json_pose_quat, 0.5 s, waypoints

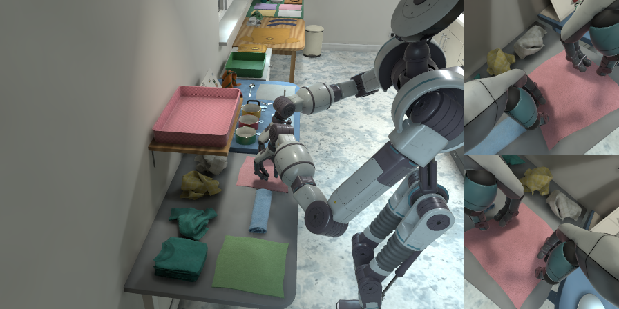R 513 -351 803, -31 -1 -95, 93 18 -31, 22, tips 21 37 153, 30 79 155, 6 79 155. L 513 -186 800, -31 1 -95, -94 16 31, 23, tips 21 -36 153, 30 -79 155, 6 -80 155. Base. Camera 456 1285 1892, 13 -82 -56, -99 -15 -1
{"right": {"position": [0.513, -0.351, 0.803], "rotation": [0.117, -0.631, -0.760, 0.104], "gripper": 0.022, "thumb": [0.021, 0.037, 0.153], "index": [0.030, 0.079, 0.155], "middle": [0.006, 0.079, 0.155]}, "left": {"position": [0.513, -0.186, 0.800], "rotation": [0.118, 0.640, -0.752, -0.105], "gripper": 0.023, "thumb": [0.021, -0.036, 0.153], "index": [0.030, -0.079, 0.155], "middle": [0.006, -0.080, 0.155]}, "base": [0.000, 0.000, 0.000]}

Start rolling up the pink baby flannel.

{"right": {"position": [0.485, -0.351, 0.811], "rotation": [-0.019, -0.640, -0.768, -0.010], "gripper": 0.028, "thumb": [0.021, 0.034, 0.153], "index": [0.030, 0.082, 0.155], "middle": [0.006, 0.082, 0.155]}, "left": {"position": [0.486, -0.186, 0.808], "rotation": [-0.021, 0.647, -0.762, 0.010], "gripper": 0.028, "thumb": [0.021, -0.034, 0.153], "index": [0.030, -0.082, 0.155], "middle": [0.006, -0.082, 0.155]}}
